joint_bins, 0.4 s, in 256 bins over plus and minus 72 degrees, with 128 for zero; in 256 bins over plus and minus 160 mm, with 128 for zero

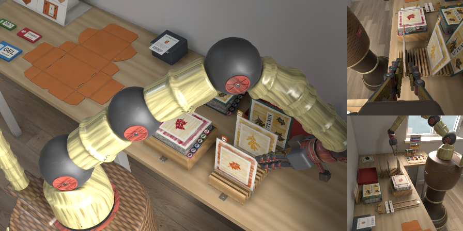R joints 47 52 0 90 27 77 -150, 472 -296 990, -6 70 -71, 100 -1 -9, 14. Torso joints 319. Base. Camera -253 -620 2075, 49 45 -75, 61 -79 -8

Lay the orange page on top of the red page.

125 128 132 133 131 120 126 26 128 128 128 128
